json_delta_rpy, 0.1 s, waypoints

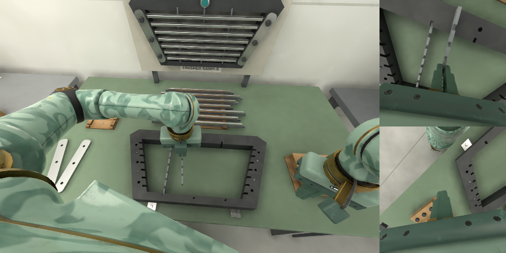R 322 -179 152, -1 1 -100, 16 99 0, 0. L 341 150 76, 0 1 -100, 42 -91 -1, 4. Base. Head 23 53. Camera 125 29 543, 56 24 -80, 40 -92 0

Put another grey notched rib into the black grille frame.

{"right": {"position": {"x": 0.0, "y": 0.3, "z": 0.5}, "rotation": {"roll": -0.5, "pitch": -0.3, "yaw": -0.5}}, "left": {"position": {"x": -4.7, "y": -19.3, "z": -2.3}, "rotation": {"roll": -0.6, "pitch": -0.1, "yaw": -3.9}, "grip": 0.00}, "head": {"pan": -0.1, "tilt": 0.0}}
